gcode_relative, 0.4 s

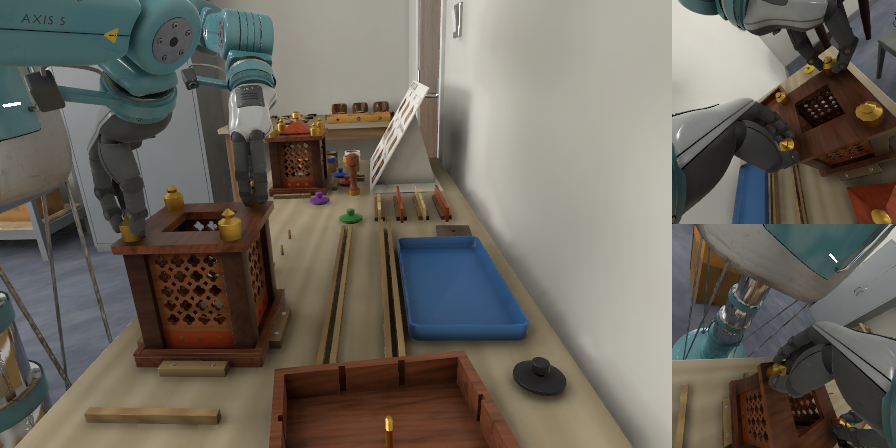R 318 -51 1001, 0 0 -100, -73 68 0, 16, tips 15 31 124, 25 62 126, 5 62 125. L 428 63 999, -1 1 -100, -29 96 1, 17, tips 16 -31 124, 24 -63 125, 6 -63 125. Base. Camera 590 -494 1153, -9 94 -34, 100 8 -5

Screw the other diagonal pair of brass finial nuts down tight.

T1 G91 G1 X0.2 Y-0.7 Z-0.3 A0.1 B-0.1 C-32.0 S1.5
T1 M100 (thumb) -0.9 -5.0 2.5
T1 M100 (index) 0.4 1.8 1.7
T1 M100 (middle) 0.6 3.1 1.5
T2 G91 G1 X0.8 Y0.0 Z0.3 A0.0 B-0.1 C-31.9 S2.1
